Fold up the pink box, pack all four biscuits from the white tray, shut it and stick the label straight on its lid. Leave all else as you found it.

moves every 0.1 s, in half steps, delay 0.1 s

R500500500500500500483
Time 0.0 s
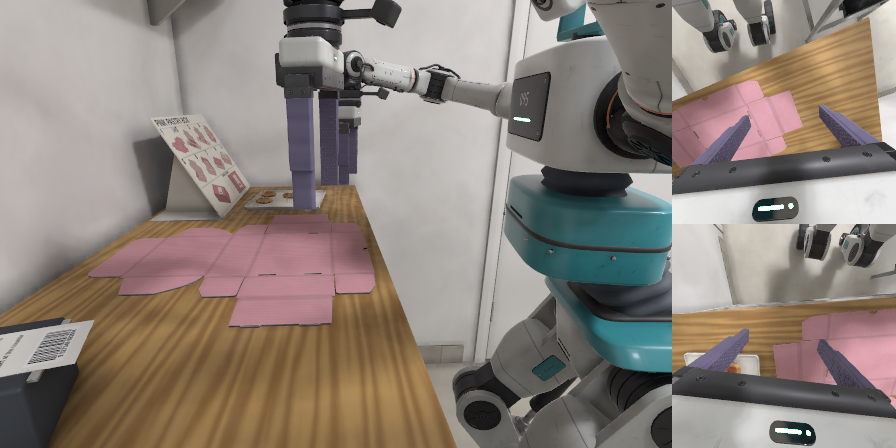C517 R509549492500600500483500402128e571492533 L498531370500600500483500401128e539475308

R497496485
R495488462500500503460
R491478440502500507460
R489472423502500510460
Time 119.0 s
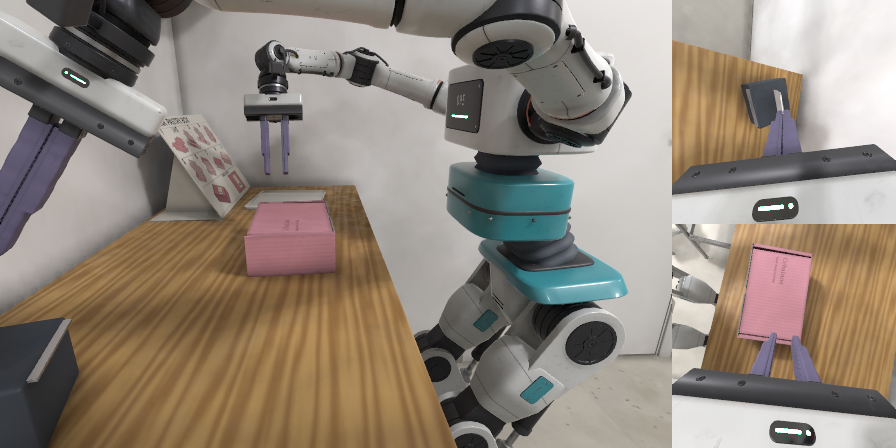C517 R468540460505593463401500488028e519479537 L431528325447582479423443471000e543482342

L539480590499506502500e540468481
L543496610500506500500e534476484
L547504618501508498500e523482491
L547504621501508498500e515482497
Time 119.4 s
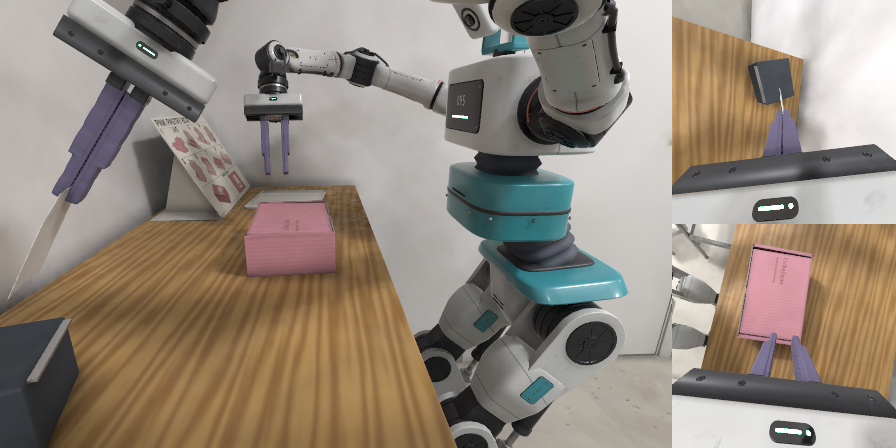C517 R468540460505593463401500488028e519480537 L440524346445581482423442475000e550476339

L547504621501508498500e508478506
L546502623500508500500
R502500501 L547504621500508500500
L547504621501508498500
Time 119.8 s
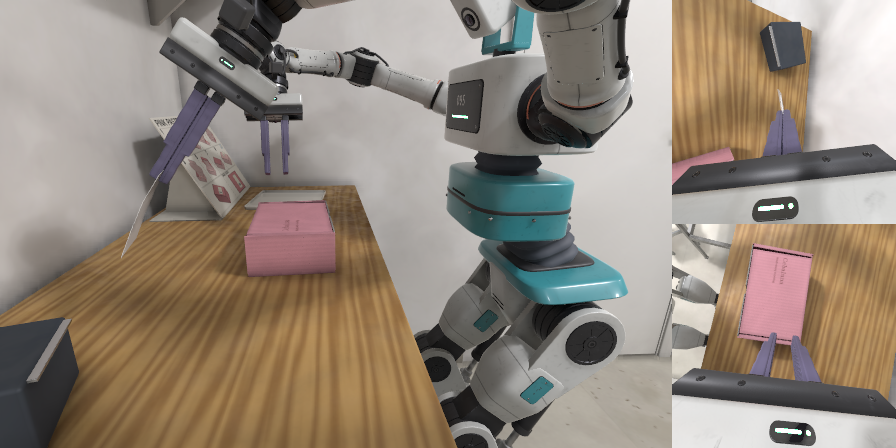C517 R468540460505593463401500488028e519480538 L451525373443581484422441480000e551471341

R500500500499502502500 L545502620501508498500e483470535
L545502620501508498500e479466543
L547502621501508498500e476470547
L547504621501508498500e475470555
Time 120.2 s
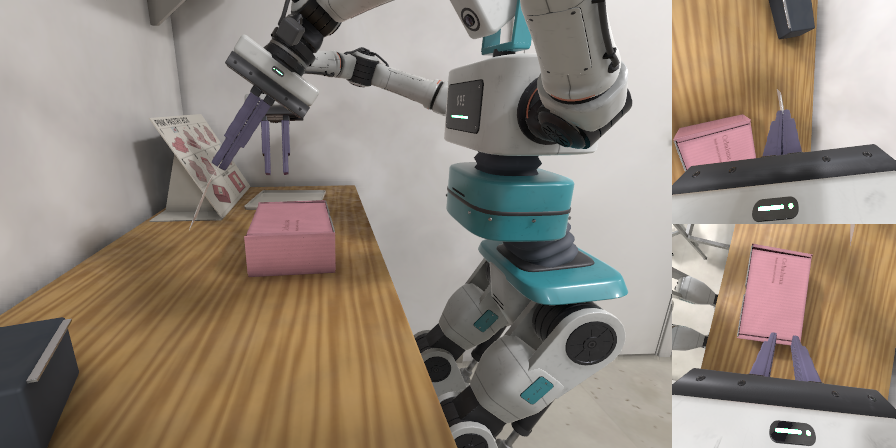C517 R468540460504593462401500489028e519479538 L461525399443581488421441484000e546464351

L545504620500508500500e474470562
L544500618500508500500e474472567
L543502610501508498500e476476569
L539506596501508498500e480480564
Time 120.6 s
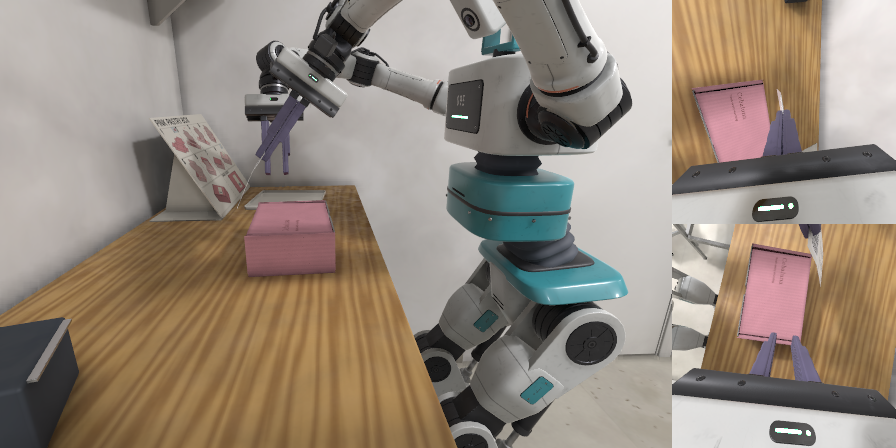C517 R468540460504593462401500489028e519479538 L471526425442581491420441489000e540458366

L527522567
L516536540
L506526518502502501500
hold
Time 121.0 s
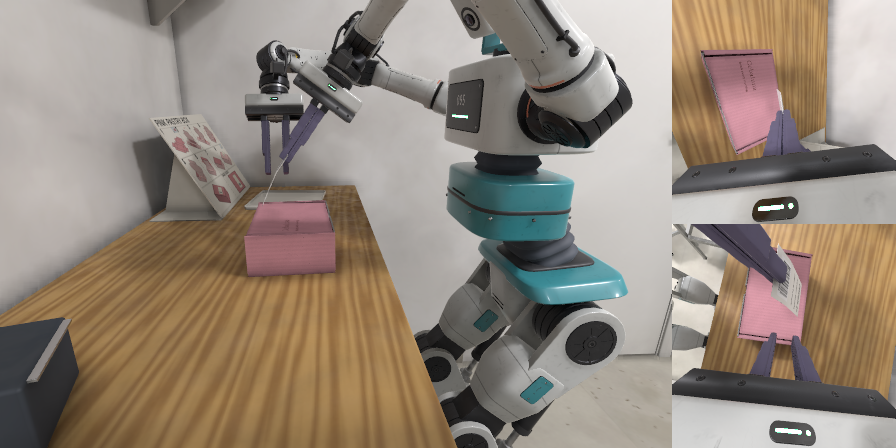C517 R468540460504593462401500489028e519479538 L477531438442581493420441491000e537457374

L501502498
R502500501
hold
L500502500
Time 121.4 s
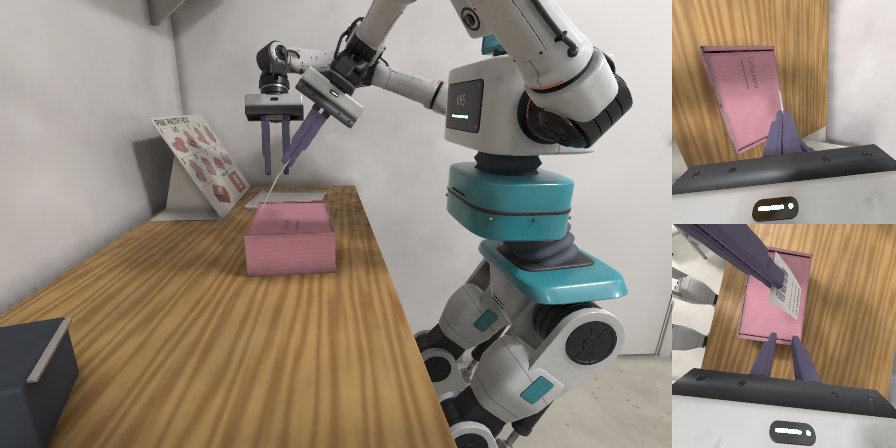C517 R468540460504593462401500489028e519479538 L477531438441581493420441491000e537458373

L504516501
L512532502
L521536502499500504500
R500500497 L531534503499500510500
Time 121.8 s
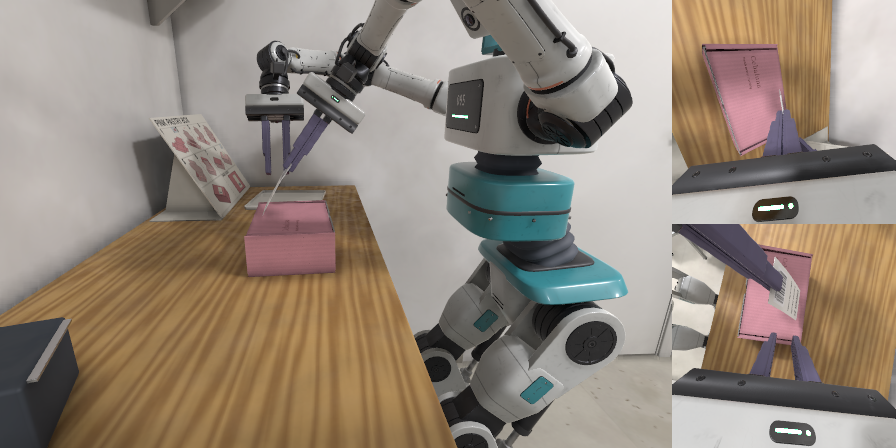C517 R468540460504593462401500489028e519479539 L478536439441580493420441491000e536459374

R501502490 L531532503499500510500
R501508477 L524532502
R502518452 L517530501499500502500
R504526427 L512526502e494502513
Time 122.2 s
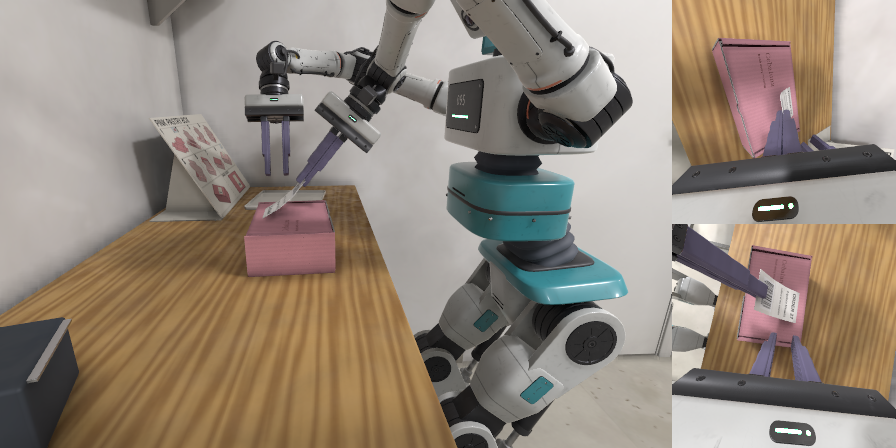C517 R468541456504593462401500489028e517480534 L484543439436577493424436491000e534459377

R505530420 L507524501e495502512
R505532426 L507524501
R509538442 L507526501
R512542458 L507524501
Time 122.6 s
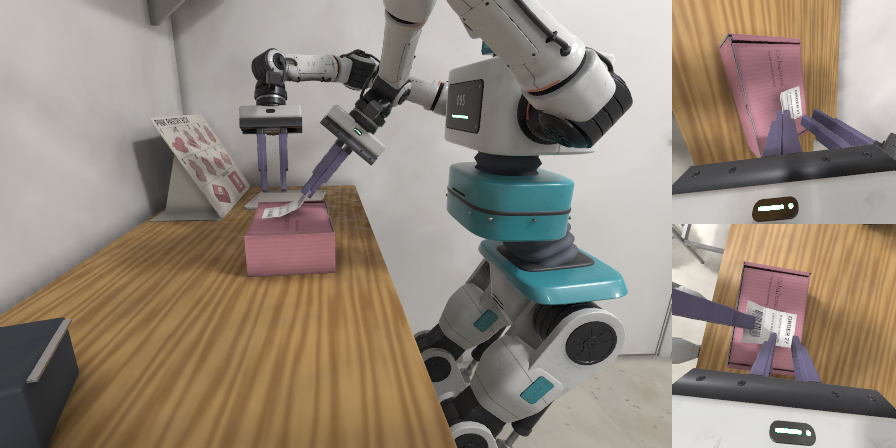C517 R469547441504593463401500489028e515483524 L486548439436577493424436491000e533460379

R511542475500500500500 L506518500
R508534488 L501508498500500500518
R505520497 L500502500
hold
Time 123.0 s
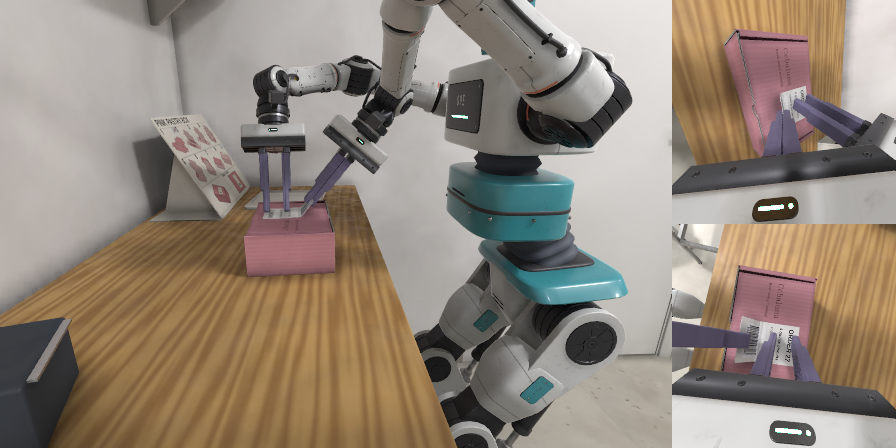C517 R471555435504593463401500489028e513486520 L487552439436577493424436491000e532462380

hold
hold
hold
L501500498500500500503
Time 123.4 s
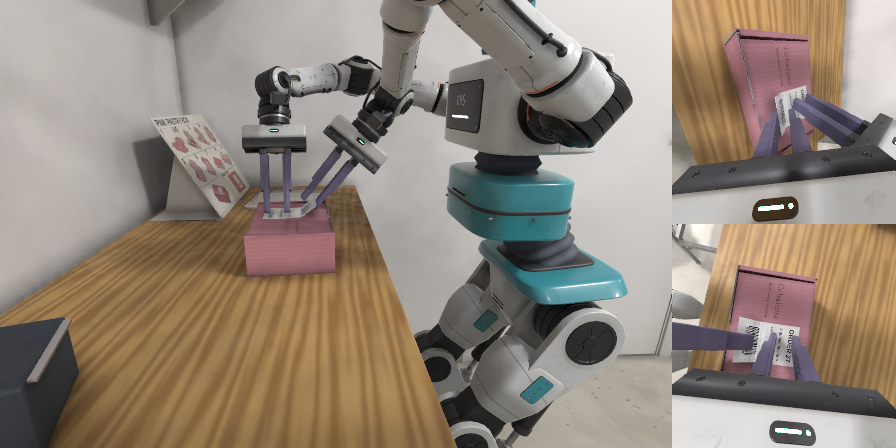C517 R471555435503593462401499489028e514486521 L487552440436577493424436491018e532462380

L513498500
L526496501501500498509
L529492493502500494500
L527484478506502490519
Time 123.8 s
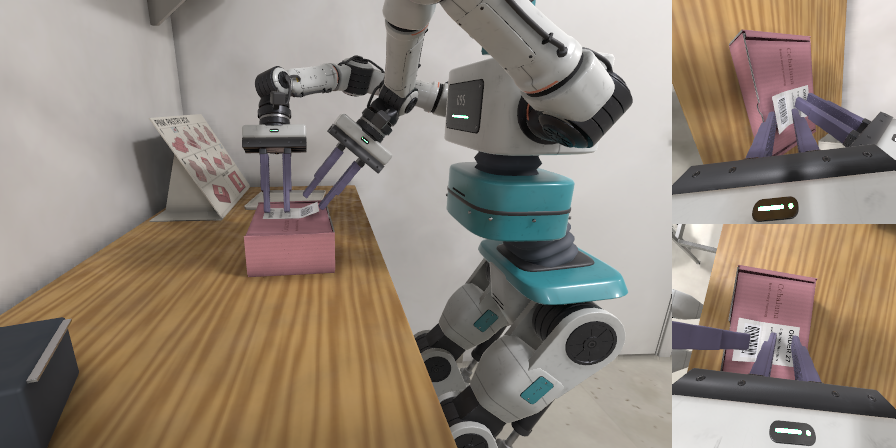C517 R471555435503593462401499489028e514486521 L490551440436577493424436491030e532461380

L519474456511502481500
R503508500 L510466432515502470519
R506506500 L503458413516502469500e574526363
R507502501 L494454398516502472515e580538374
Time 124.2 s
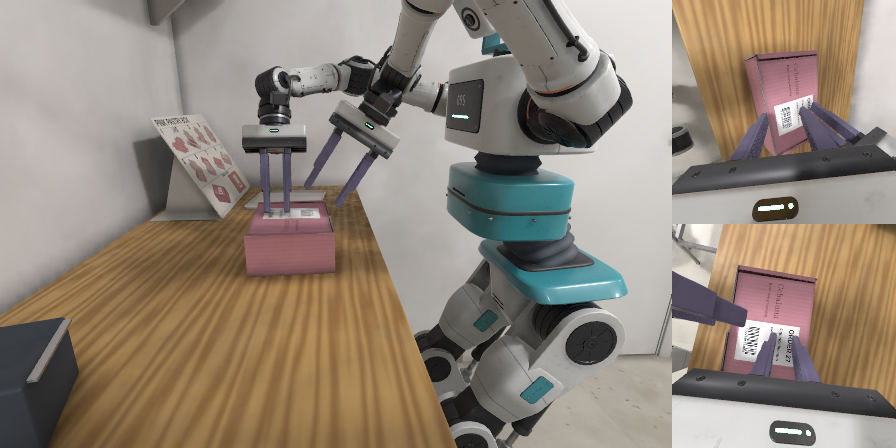C517 R471555435503593462401499489028e514486521 L495544428451587501414451487069e545463353

R512494502 L485454391514502475500e574546397
R513488500 L479456388510502479514
R512484502 L478458393506502484500
R516486503 L479464404506502487500
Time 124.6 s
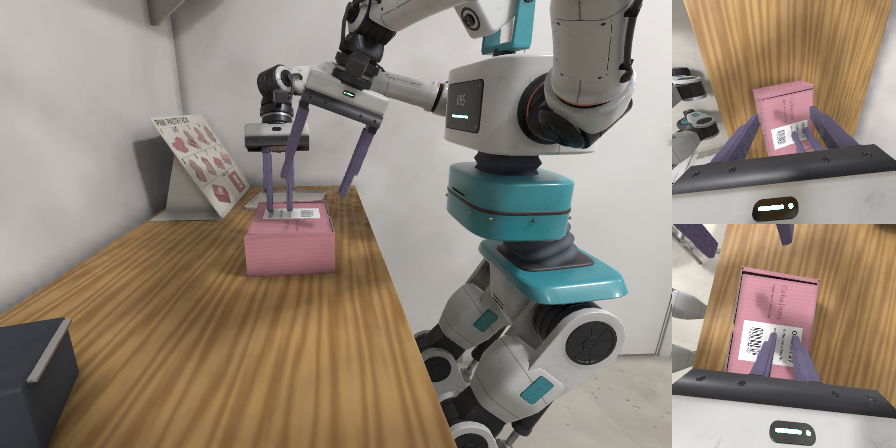C517 R474554435504593463401500489028e514484522 L491534404467594512406469485098e559474334

R535492506e509478521 L485478435502500491500
R552504507 L493490468498500496500
R542518506 L498494490
R520528504 L498498499500498500503
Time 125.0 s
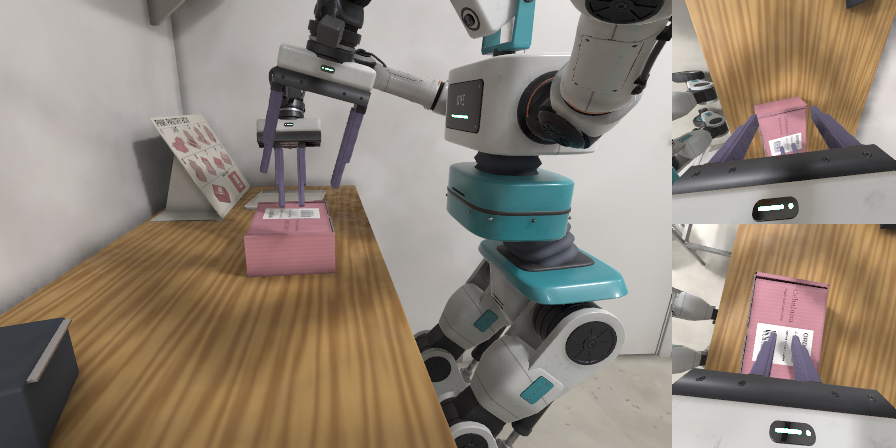C517 R482553436504593463401500489028e516481527 L489530392473595514404475485098e562477332

R506520500 L498502499500498500500
R503508500
hold
hold
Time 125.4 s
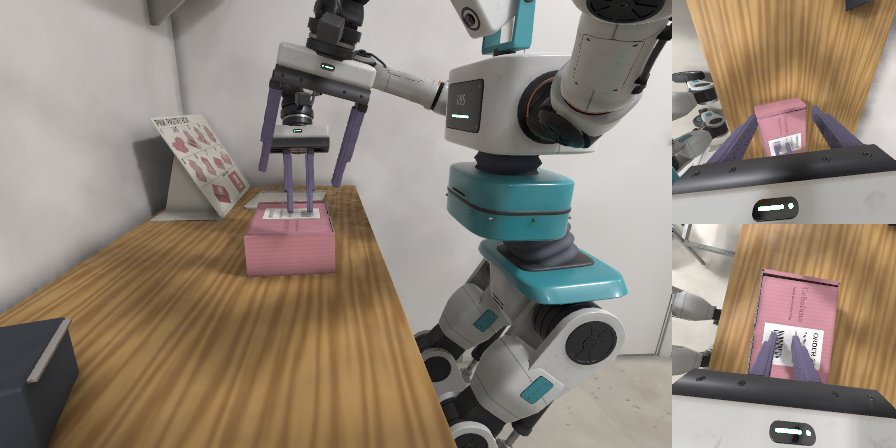C517 R483556436503593462401499489028e516481527 L489530392472595514405475484101e562477332

hold
hold
R502482501
R499456510501500498515
R493438533506500500500
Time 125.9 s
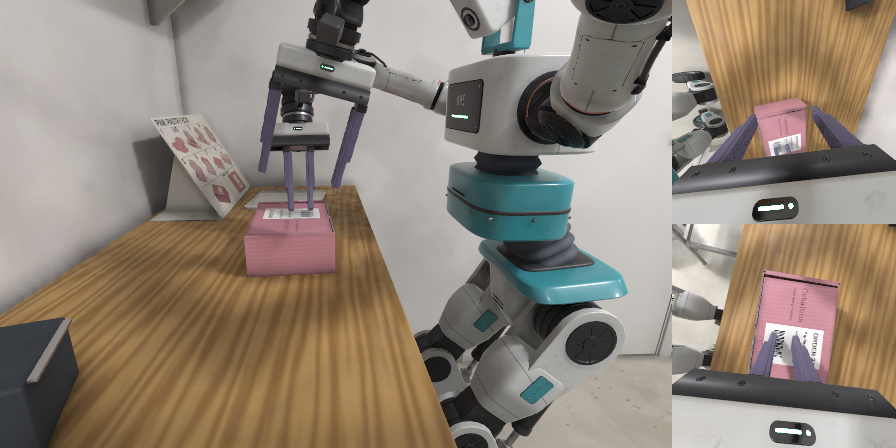C517 R483553437504593463401500489028e516481527 L489530392472595514405475484101e562477332

R490438562510500501539 L500498500
R483442588513500500500
R480448607517500501540e526468543
R482454608517500501525e528470542
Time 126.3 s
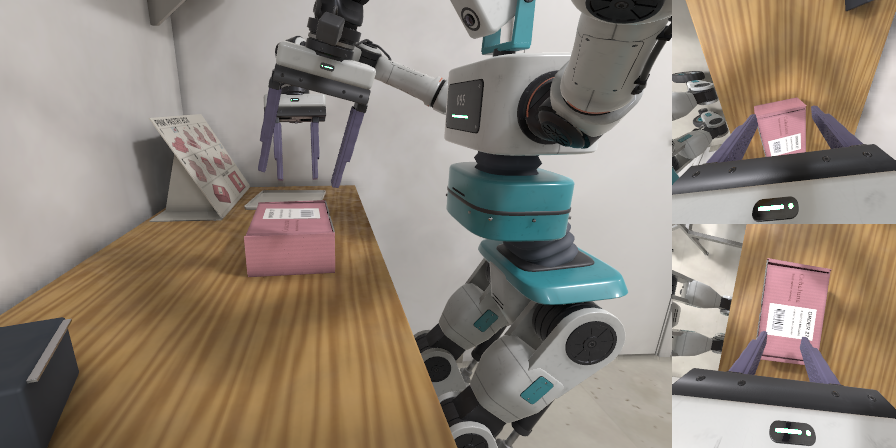C517 R480538456503596472401500489081e521473536 L489530392472595514405475484101e562477332

R483458601517498501519e524476536
R484466586514498502500e519482527
R487472568513500500500
R493484539
